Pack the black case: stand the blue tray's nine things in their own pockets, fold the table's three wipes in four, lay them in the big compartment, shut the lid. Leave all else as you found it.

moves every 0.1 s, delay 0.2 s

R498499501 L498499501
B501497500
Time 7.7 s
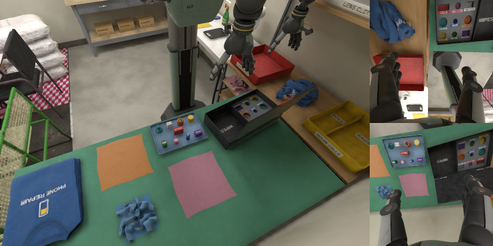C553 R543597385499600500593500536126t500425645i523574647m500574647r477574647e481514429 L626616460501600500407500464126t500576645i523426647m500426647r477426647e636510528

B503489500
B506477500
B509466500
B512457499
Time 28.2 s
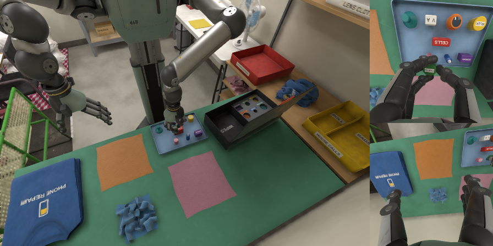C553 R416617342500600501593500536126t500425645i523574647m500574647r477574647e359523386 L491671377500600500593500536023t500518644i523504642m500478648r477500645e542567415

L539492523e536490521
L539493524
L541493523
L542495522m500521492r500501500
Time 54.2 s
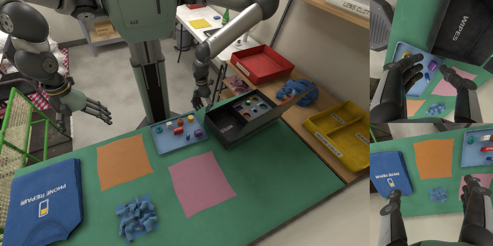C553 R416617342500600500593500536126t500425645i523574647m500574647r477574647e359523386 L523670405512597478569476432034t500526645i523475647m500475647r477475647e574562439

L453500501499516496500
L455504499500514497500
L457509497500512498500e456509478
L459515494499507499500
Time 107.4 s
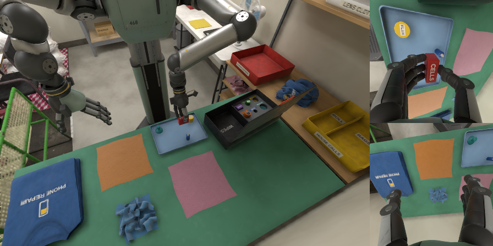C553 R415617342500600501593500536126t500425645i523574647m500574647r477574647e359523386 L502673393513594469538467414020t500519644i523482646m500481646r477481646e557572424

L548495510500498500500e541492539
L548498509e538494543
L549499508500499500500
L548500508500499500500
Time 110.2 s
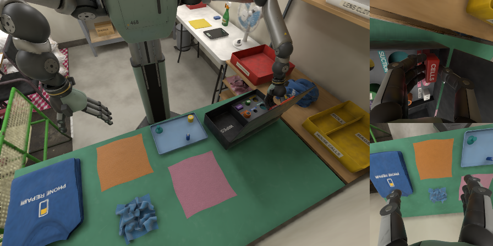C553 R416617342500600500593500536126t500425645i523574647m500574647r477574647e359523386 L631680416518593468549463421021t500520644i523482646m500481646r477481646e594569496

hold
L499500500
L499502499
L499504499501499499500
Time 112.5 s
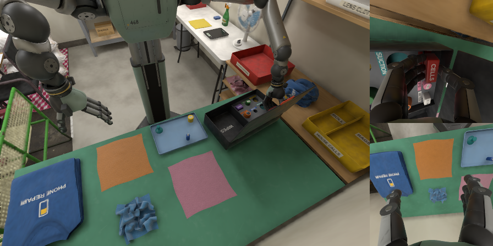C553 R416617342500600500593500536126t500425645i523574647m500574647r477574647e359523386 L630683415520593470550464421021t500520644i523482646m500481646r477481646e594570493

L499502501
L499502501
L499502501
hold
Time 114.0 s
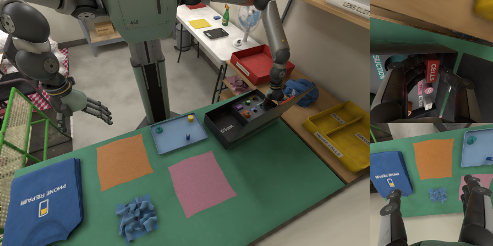C553 R416617342500600500593500536126t500425645i523574647m500574647r477574647e359523386 L630686415520593470550464421021t500520644i523482646m500482646r477481646e594571491

Lt500494498i500505498m500504499r500504499
Lt500501500i500501500m500501500r500501500
Li500499500m500499500r500499500
Li500499500
Lt500500499i500499500m500498500r500498500
Lt500501500i500498500
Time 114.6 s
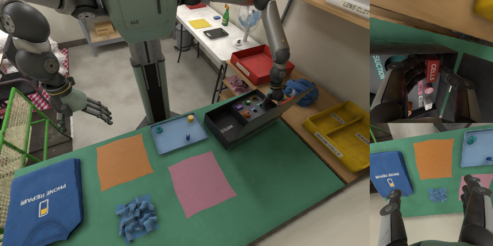C553 R416617342500600500593500536126t500425645i523574647m500574647r477574647e359523386 L630686415520593470550464421024t500522645i523481647m500480646r477480646e594571491

Lt500502500m500498500r500498500
hold
Lt500501500
Lr500501500
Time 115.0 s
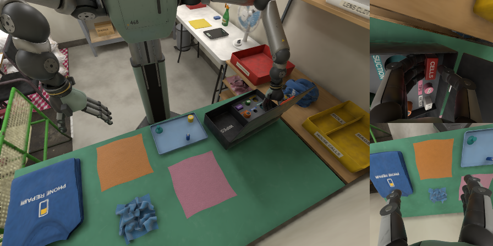C553 R416617342500600500593500536126t500425645i523574647m500574647r477574647e359523386 L630686415520593470550464421026t500523644i523479647m500479646r477478646e594571491

Lr500501500
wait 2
L498488502t500503500i500497500m500497500r500497500
L497475503t500507500i500492500m500493500r500493500
L494466504t500509500i500491500m500492500r500491500
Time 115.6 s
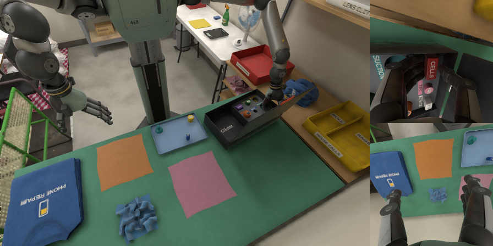C553 R416617342500600500593500536126t500425645i523574647m500574647r477574647e359523386 L630686415520593470550464421028t500523644i523479647m500478646r477479646e594571491

L489463505500499500500
L478472503501494502500i500496500m500496500
L467485501501489503500
L458493498502486504500
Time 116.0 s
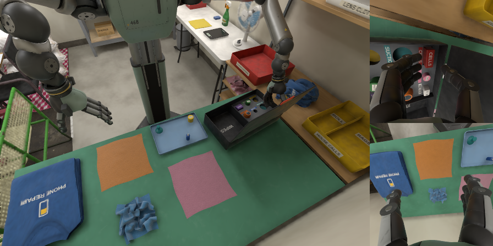C553 R416617342500600500593500536126t500425645i523574647m500574647r477574647e359523386 L628673417520593470550464421042t500530645i523471647m500471647r477471646e594567500

L453497498502486504500
L451499499502486504500
L451500500502485504500
L452500500502485504500e500499476
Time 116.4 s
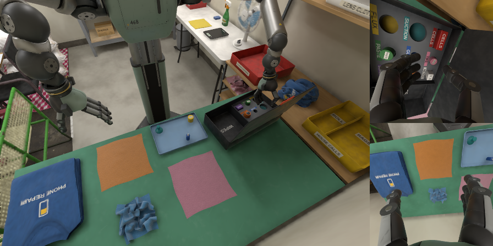C553 R416617342500600500593500536126t500425645i523574647m500574647r477574647e360523386 L611669416520595476566469432046t500532644i523469647m500469647r477470646e594566499

L452499499502486505500e499497473
L452499499502486505500e498498471
L452500499502485504500
L452500499502485504500
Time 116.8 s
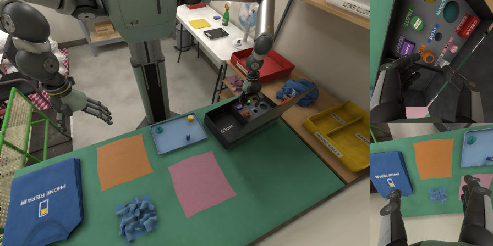C553 R416617342500600500593500536126t500425645i523574647m500574647r477574647e359523386 L590670415519597483581475448046t500532644i523469647m500469647r477469646e594566490

L451499499501485504500
L451499500501485504500
L452499499502485505500
L452500499502486505500e487501463
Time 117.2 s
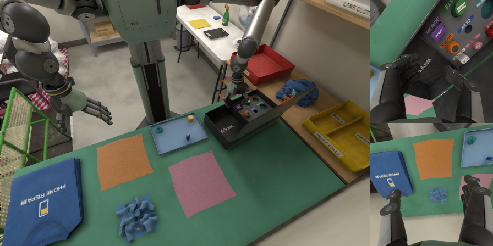C553 R416617342500600500593500536126t500425645i523574647m500574647r477574647e359523386 L569670413516598488592481467046t500532644i523469647m500469647r477469646e593567477

L452500499502486504500
L452500500502485504500
L452500500501485504500e481497463
L453499500501485504500e478495463
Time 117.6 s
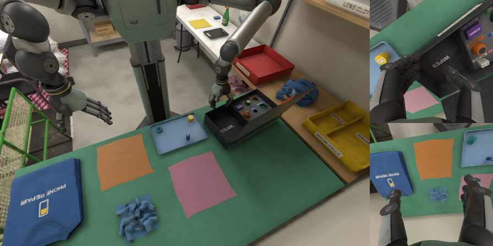C553 R416617342500600500593500536126t500425645i523574647m500574647r477574647e359523386 L548670412511599494598488487046t500532644i523469647m500469647r477469646e588568461

L454499499502486504500e478502467
L453501500502486505500e477506470
L455503500501486505500e476499471
L464510500501488504500e478503476
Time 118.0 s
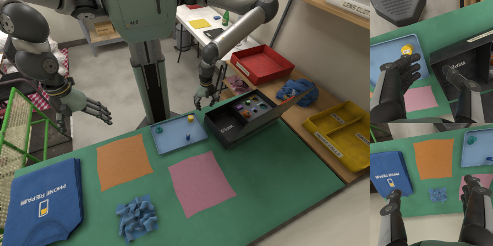C553 R415617342500600500593500536126t500425645i523574647m500574647r477574647e359523386 L526670411506600498599494509046t500532644i523469647m500469647r477469646e579568445

L474520500501491503500e482513483
L486529501e489522492
L495531501e494527499
L500527502e497524502
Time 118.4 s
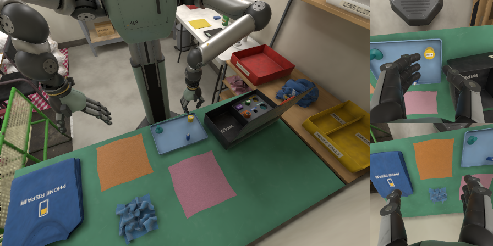C553 R415617342500600500593500536126t500425645i523574647m500574647r477574647e359523386 L510675410501600500596499527046t500532644i523469647m500469647r477469646e570571434

L501519502
L501509502
hold
L500499501
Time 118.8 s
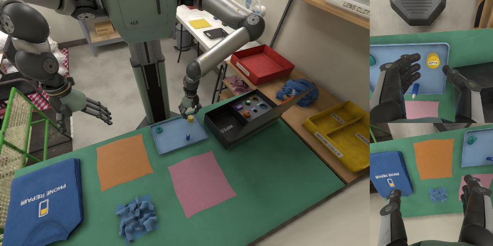C553 R416617342500600500593500536126t500425645i523574647m500574647r477574647e359523386 L509687410500600500596500528046t500532644i523469647m500469647r477469646e568580434

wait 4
L501500501
hold
hold
hold
L501500501500500499500
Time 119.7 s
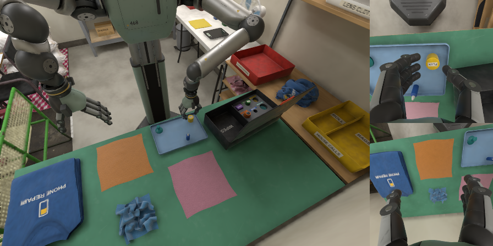C553 R415617342500600500593500536126t500425645i523574647m500574647r477574647e359523386 L509688410500600500596500528046t500532644i523469647m500469647r477469646e568580434

L501502501
L501503501500500498500
L501504501501500497500
L501504501501499497500
L500505501500499497500
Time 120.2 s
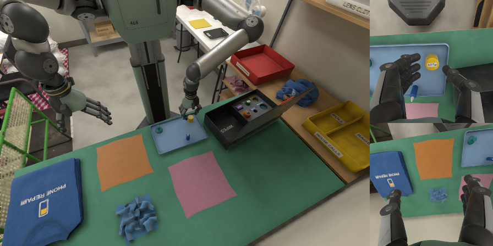C553 R415617342500600500593500536126t500425645i523574647m500574647r477574647e359523386 L510689410502600501596498528046t500532644i523469647m500469647r477469646e566581433

L501505501500500498500
L501505501500500498500
L500505501500500499500
L500505502
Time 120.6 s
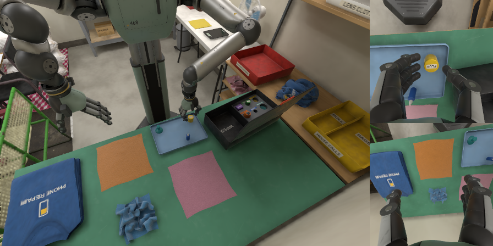C553 R415617342500600500593500536126t500425645i523574647m500574647r477574647e359523386 L510691410506600502596494528046t500532644i523469647m500469647r477469646e564582431

L501505502
L501505501
L500505501
L500503501
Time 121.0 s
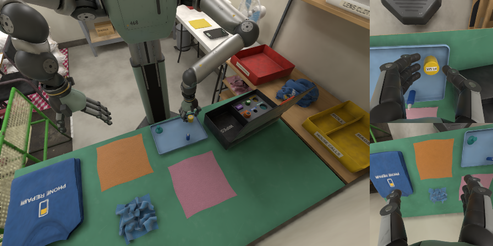C553 R415617342500600500593500536126t500425645i523574647m500574647r477574647e359523386 L510694410507600502596493528046t500532644i523469647m500469647r477469646e563584431

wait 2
Lt500499500i500502500m500501500r500501500
Lt500496500i500505500m500505500r500504500
Lt500492500r500505500
Lt500496500i500505500m500505500
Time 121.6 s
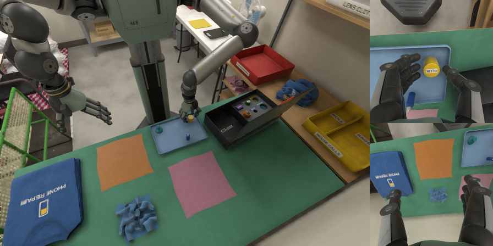C553 R415617342500600500593500536126t500425645i523574647m500574647r477574647e359523386 L510695410507600502596493528046t500532644i523469647m500469647r477469646e563585431

Lt500496500i500505500m500505500r500505500
Lt500496500i500505500m500505500r500504500
Lm500504500r500504500
Lt500498500i500501500m500501500r500501500
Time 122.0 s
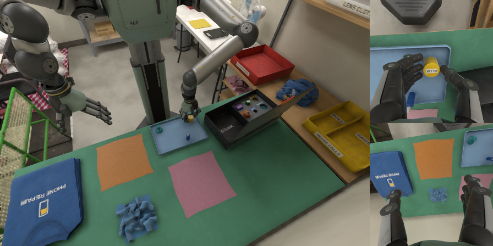C553 R415617342500600500593500536126t500425645i523574647m500574647r477574647e359523386 L510695410507600502596493528035t500527644i523475647m500475646r477474646e563585431

Lt500491497i500504498m500505498r500504499
Lt500484494i500508497m500510497r500507498
hold
Lt500487496i500506499m500512497r500505499
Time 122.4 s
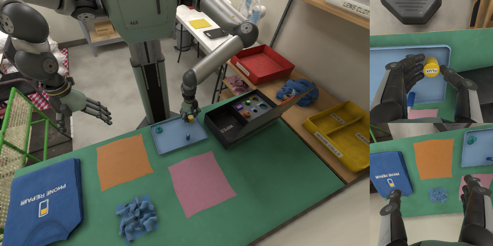C553 R415617342500600500593500536126t500425645i523574647m500574647r477574647e359523386 L510695410507600502596493528032t500525645i523479646m500476647r477478646e563585431

Lt500491498i500502500m500514497
Lt500493499m500513497
Lt500495499i500499501m500511498r500501500
L500499501t500497499i500498501m500510498r500499500
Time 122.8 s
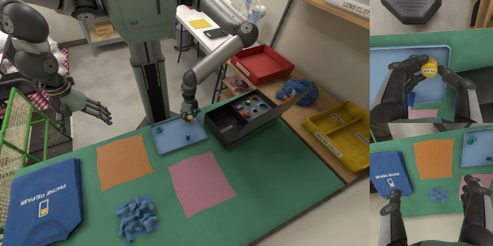C553 R415617342500600500593500536126t500425645i523574647m500574647r477574647e359523386 L510695410507600502596493528029t500520643i523486644m500473647r477484645e563585431

L500490501t500497499i500497501m500509498r500498500
L501478501t500498500i500497501m500508498r500497501
L501465501t500499500r500497501
L501456501m500509498e505470498
